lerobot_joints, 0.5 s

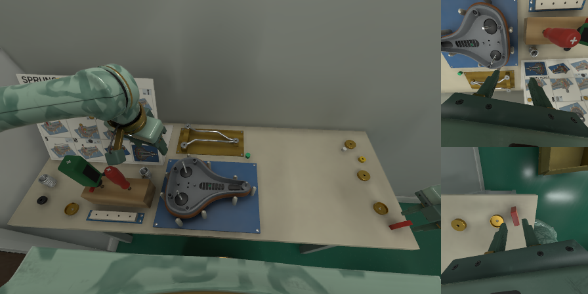R joints 85 93 -119 106 -118 61 -103, 282 -516 67, 0 0 -100, -97 -23 0, 32. L joints 76 53 -81 129 103 -109 95, 390 202 202, 16 1 -99, 25 97 5, 62. Torso joints 379. Base. Camera 123 4 615, 56 4 -83, 6 -100 0
{"right_j1.pos": 85.3, "right_j2.pos": 93.2, "right_j3.pos": -119.4, "right_j4.pos": 106.1, "right_j5.pos": -118.3, "right_j6.pos": 61.0, "right_j7.pos": -103.3, "right_grip.pos": 29, "left_j1.pos": 75.7, "left_j2.pos": 52.5, "left_j3.pos": -81.3, "left_j4.pos": 128.7, "left_j5.pos": 102.8, "left_j6.pos": -109.4, "left_j7.pos": 95.3, "left_grip.pos": 56, "t1.pos": 379.1, "forward.pos": 0.0, "left.pos": 0.0, "turn_left.pos": 0.0}

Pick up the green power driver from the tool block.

{"right_j1.pos": 85.3, "right_j2.pos": 93.2, "right_j3.pos": -119.4, "right_j4.pos": 106.1, "right_j5.pos": -118.4, "right_j6.pos": 61.0, "right_j7.pos": -103.2, "right_grip.pos": 29, "left_j1.pos": 74.7, "left_j2.pos": 63.5, "left_j3.pos": -76.6, "left_j4.pos": 132.2, "left_j5.pos": 108.3, "left_j6.pos": -107.7, "left_j7.pos": 66.6, "left_grip.pos": 56, "t1.pos": 379.1, "forward.pos": 0.3, "left.pos": 0.2, "turn_left.pos": 0.0}
